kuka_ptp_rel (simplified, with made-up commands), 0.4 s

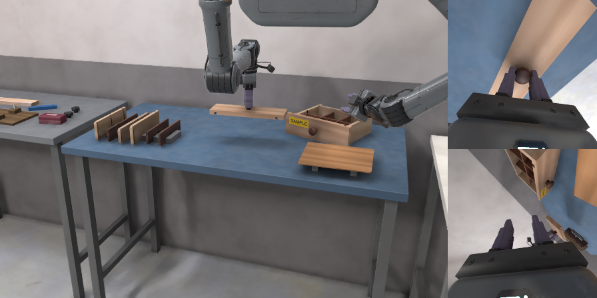R joints -4 50 -71 108 48 0 -27, 373 -164 211, 90 39 -20, -36 42 -83, 40. L joints 9 -1 -5 90 0 -99 108, 483 202 165, 0 0 -100, -98 -21 0, 31. Torso joints 721. Base. Camera -1215 -5 654, 91 16 -37, 17 -98 -1

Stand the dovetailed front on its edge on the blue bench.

R: PTP_REL {A1 4.84, A2 -15.55, A3 -4.31, A4 -14.16, A5 0.50, A6 4.09, A7 -12.83}
L: PTP_REL {A1 -0.74, A2 0.74, A3 -4.31, A4 1.19, A5 7.86, A6 -0.85, A7 13.30}
L: GRIP(0.1)
